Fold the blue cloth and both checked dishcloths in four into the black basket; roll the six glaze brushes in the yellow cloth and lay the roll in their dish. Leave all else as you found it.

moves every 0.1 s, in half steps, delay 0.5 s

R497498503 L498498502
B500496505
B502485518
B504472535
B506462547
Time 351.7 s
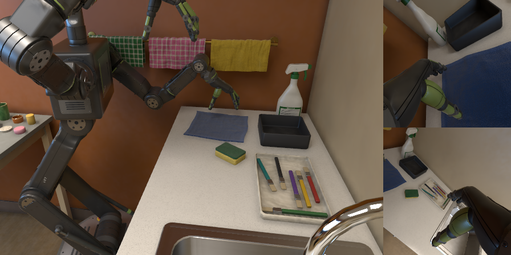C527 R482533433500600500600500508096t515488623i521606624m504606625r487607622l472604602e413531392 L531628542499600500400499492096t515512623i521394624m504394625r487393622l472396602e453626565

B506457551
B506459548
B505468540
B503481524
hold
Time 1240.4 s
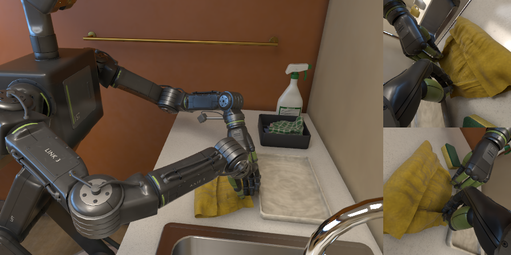C527 R533636409527596494522500598000t515544622i521556625m504556625r487553622l472555609e454591346 L536638439528596499504500600000t516458623i521444625m504446624r488449622l472447609e474608514

R478488503497500482500m500499500 L478490503499500480500m500504498l500501500
R476490503497500480500i499495498m500498500 L478490501501500480500r500501500
R476492503495500480500 L476490501501500480500
R476492501495500482500t501505498 L476492501499500480500
R476492503495500482500 L476494503499500480500
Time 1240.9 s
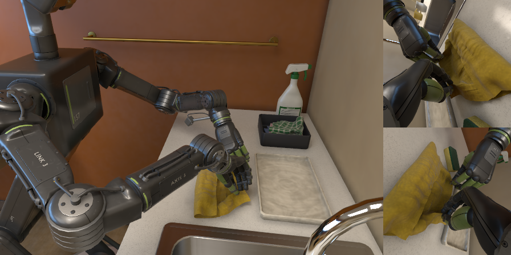C527 R528633409544589490522500598000t515543622i521555625m504555625r487552622l472554609e448591339 L531635439545589498504500600000t517458623i522444625m504446624r488450622l473447609e470612520

R476492503495500480500r500499500 L474494501499500482500
R474496503497500482500 L474496501499500482500
R474496503497500482500 L474498503501500482500
R474498503495500482500 L474498503501500482500
R472500503495500484500 L472498501499500482500
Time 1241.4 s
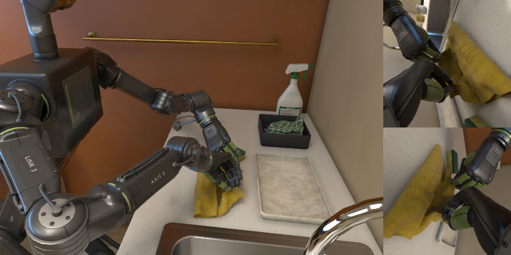C527 R523631410559579486522500598000t515543623i521555625m504554625r487551622l472553609e442592335 L526632439561579498504500600000t517458623i522444625m503446624r488450622l473448609e466616526

R472500505496500486500e482512493 L472500503499500484500
R472498505497500484500 L472500503501500484500
R472500503497500484500 L472500501500500486500
R472500503496500488500 L472500501498500486500
R472502503496500488500 L472504503498500486500
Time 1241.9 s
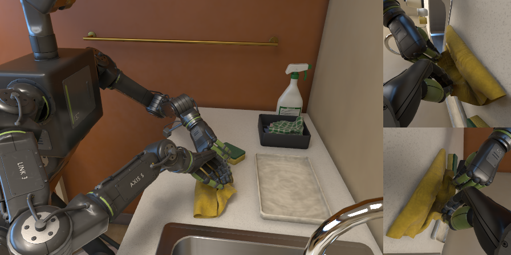C527 R516629410573567483522500598000t515543622i521555625m504554625r487550622l472553609e436597332 L519631439574567497504499600000t517458623i522444625m503446624r488450622l473448609e460621529

R474504505496500488500 L472504503500500488500
R474506505496500488500 L472504503500500490500
R474506503498500490500 L474506503498500490500
R474506503498500492500 L474508503498500490500
R474506505498500492500 L474508503500500492500
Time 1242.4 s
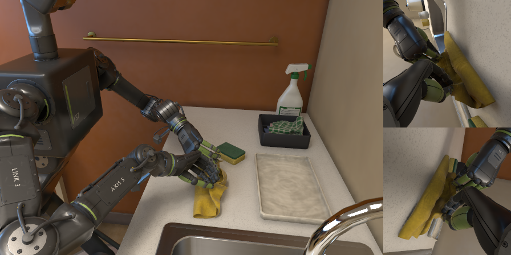C527 R509629411581556482522500598000t515543622i521555625m504554625r487550622l472553609e430601330 L512631439583555497504500600000t517458623i522444625m503446624r488450622l473448609e453627532

R480506503498500494500 L480504503500500494500
R490502502
R496498502 L498500502
hold
hold
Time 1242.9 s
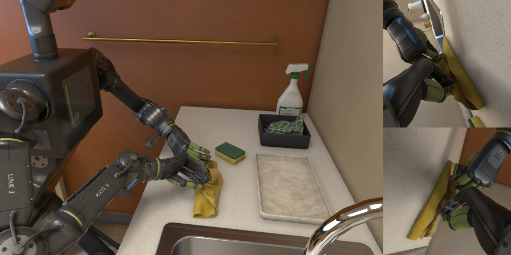C527 R503631412586547481522500598000t515543622i521555625m504554625r487550622l472553609e424606329 L506632440588547496504500600000t517458623i522444625m503446624r488450622l473448609e446631534

hold
hold
hold
hold
R490498502500500498500 L490496502
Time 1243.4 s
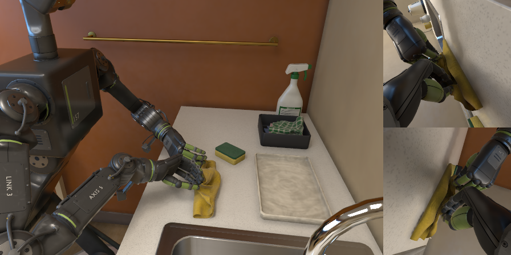C527 R500632412588544480522500598000t515543622i521555625m504554625r487550622l472553609e422607329 L503633440590544496504500600000t517458623i522444625m503446624r488450622l473448609e443632534

R482496501 L480494503498500498500
R478496501500500498500 L476496505498500496500
R478496503498500496500 L478498505
R480500503 L480500503500500498500
R480502505 L482502503
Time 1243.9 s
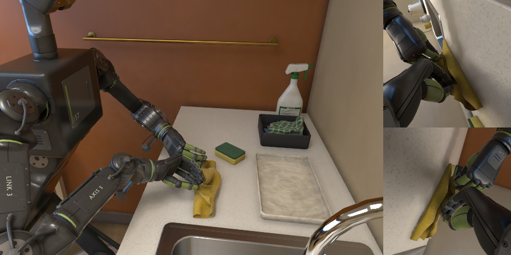C527 R500632412587544480522500598000t515543622i521555625m504554625r487550622l472553609e422607329 L503633440590544496504499600000t517458623i522444625m503446624r488450622l473448609e443632534

R480506505 L480504503
R482506503 L480506503
R488502502
R494498502
hold
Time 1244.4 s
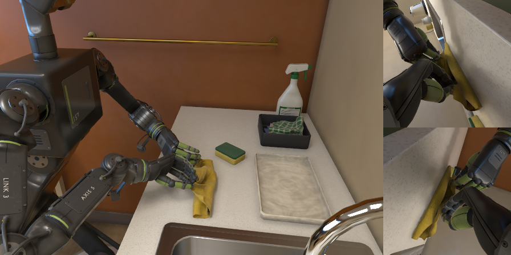C527 R495631412589542480522500598000t515543622i521555625m504554625r487550622l472553609e418609329 L498633441590542496504500600000t517458623i522444625m503446624r488450622l473448609e440634535

hold
L498498502
hold
hold
hold
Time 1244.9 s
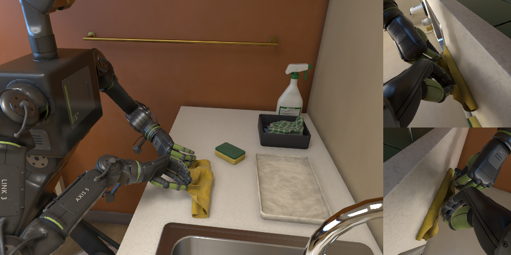C527 R492633413589542480522500598000t515543622i521555625m504554625r487550622l472553609e416610329 L494634441591542496504500600000t517458623i522444625m503446624r488450622l473448609e437635536

hold
hold
hold
hold
R494500502500500502500 L496500502
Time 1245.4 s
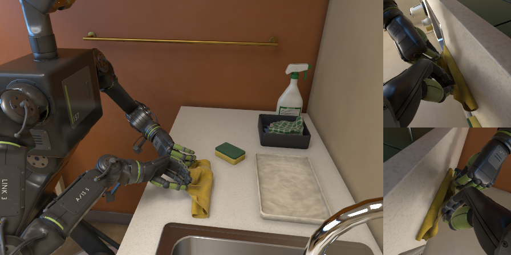C527 R492633413589542480522500598000t515543622i521555625m504554625r487550622l472553609e416610329 L495634441590542496504500600000t517458623i522444625m503446624r488450622l473448609e437635536

R488500502 L494500502
R486500504502500502500 L492500502
R488500504 L492500502
R488500502500502502500 L492502502
R488502502500500504500 L494502502
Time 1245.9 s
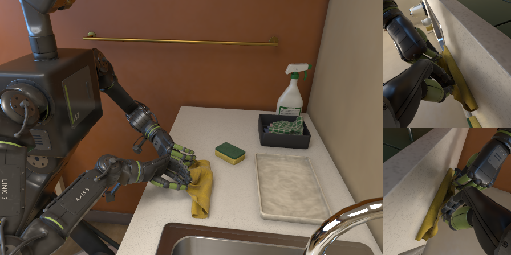C527 R492633413589542480522500598000t515543622i521555625m504554625r487550622l472553609e416610329 L495634441590542496504500600000t517458623i522444625m503446624r488450622l473448609e437635536

R488502504502500506500 L494502502
R488500504502500504500 L494502502
hold
hold
hold
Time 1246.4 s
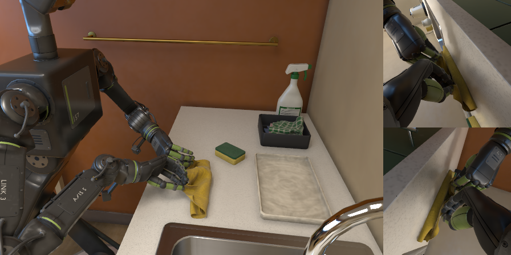C527 R489633413587544480522500597000t515543622i521555625m504554625r487550622l472553609e415610329 L493635441591542496504500600000t517458623i522444625m503446624r488450622l473448609e436636536

R498500498500500502500t501505499m500499499r500501500 L496500504r500499500
R496502498500500504500t501501500i500498499m500501500r500504500l500503500 L494502504t500490496i499508497m501501500r500496500l499496500
R494500498t500486501i500510500m500512500r500517501l499511501 L492500504t499509500i499493500m501488501r500489500l499485501
R494500498500500502500t500480501i500516500m500513500r500520500l500516501 L492500506t498519501i499485500m500486500r500478501l500484500
R496498498500500504500t500481501m500514500l501516500 L492500506t499521501i500484500m500484500r500483500l500488500
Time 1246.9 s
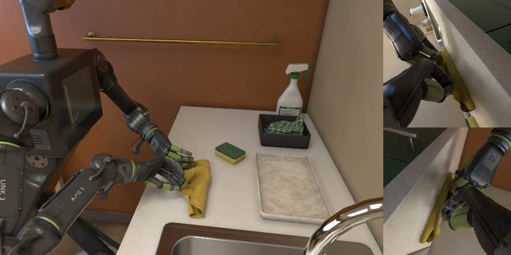C527 R487634414586547481522500598000t515543622i521555625m504554625r487550622l472553609e415610328 L492636441590542496504500600000t517458623i522444625m503446624r488450622l473448609e435636536

R496498498500500504500r500508499 L492500506500500502500t499513501i500490500m500491500l500490499
R496498500502500504500l501506499 L492498506i500497500m500496501r500497499l500493499
R496498500r500501500 L492498504500500502500
R496498500500500502500l500501500 Lr500499500
hold
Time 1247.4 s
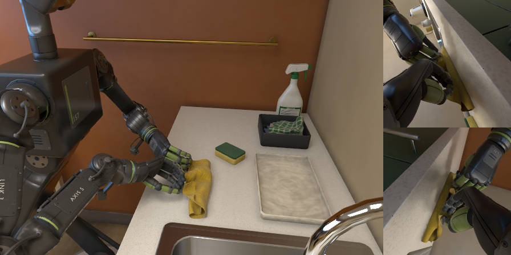C527 R486635413585549481522500598016t515532624i521563625m504563625r487564622l471563610e415609328 L491636442591542496504500600013t516465623i521438625m504437625r487439622l472436610e434636537

L498498502
hold
hold
R500492500502500508500 L492496504500500504500
R500488500505500518500 L486494506500500508500
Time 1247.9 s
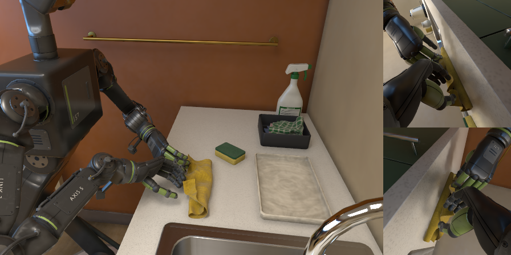C527 R486635412584552481522500598034t515522624i521571625m504571625r487572622l473574609e415607327 L490636443590544496504500600035t515478624i521428625m504428625r487428621l472426609e433636538

R498486498507500524500 L488490508500500508500
R498484496505500524500e522462489 L490488510500500508500
R498480494505500522500 L490482512502500512500
R498476492505500524500 L492478512502500514500
R498472490505500524500 L494472512500500514500
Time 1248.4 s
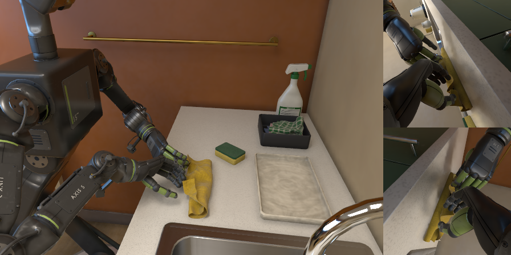C527 R486634412581556482522500598034t515522624i521571625m504571625r487572622l473574609e416606327 L488636443589546496505500600035t515478624i521428625m504428625r487428621l472426609e433636538

R498470490505500522500 L496470514500500514500
R498472488505500520500 L497470516502500514500
R498474488503500518500 L501472516502500512500
R500474490504500514500 L503472516500500510500
R500474490504500514500 L503474516500500510500
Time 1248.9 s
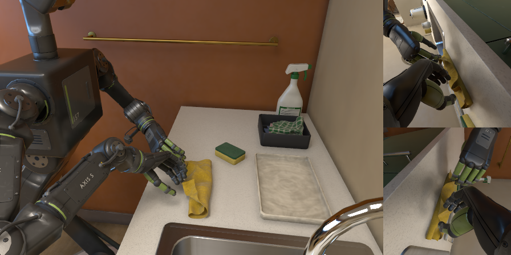C527 R485630410566574485522500598034t515522624i521571625m504571625r487572622l473574609e421597324 L486632446583555496505500600035t515478624i521428625m504428625r487428621l472426609e437634539

R500472488504500514500 L505476516500500508500
R500474490504500512500 L504484510500500504500
R500484494502500508500 L500494504
hold
hold
